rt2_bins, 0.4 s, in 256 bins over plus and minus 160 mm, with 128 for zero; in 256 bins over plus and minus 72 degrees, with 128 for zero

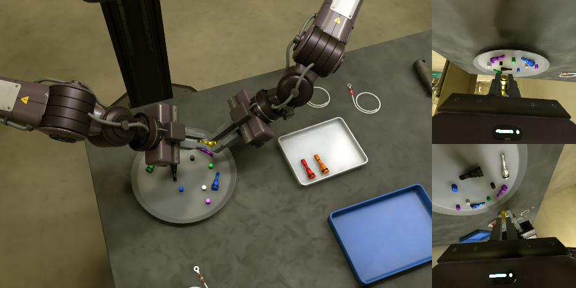R 445 35 103, -2 73 -68, -92 26 31, 9. L 442 75 68, 0 -76 -64, 100 0 0, 15. Base. Camera 837 -70 824, -45 17 -88, 32 95 1

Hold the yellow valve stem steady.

0 130 126 126 102 190 56 255 128 128 128 128 128 128 255 128 128 128
